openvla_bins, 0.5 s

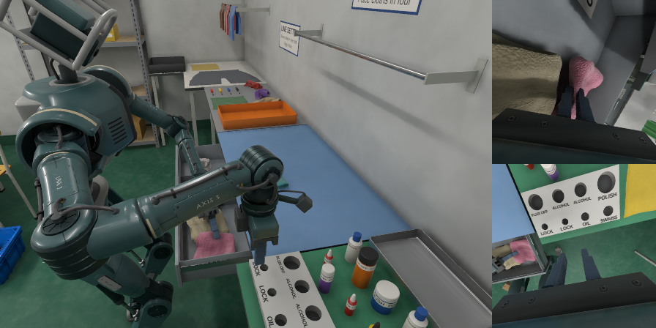R 24 184 593, -1 86 51, 20 50 -84, 28. L -109 262 1032, 29 93 -24, 25 -31 -91, 9. Base. Camera 1472, 0 -86 -52

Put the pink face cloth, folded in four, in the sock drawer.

128 128 128 128 128 128 66 128 128 128 128 128 128 65 128 128 128
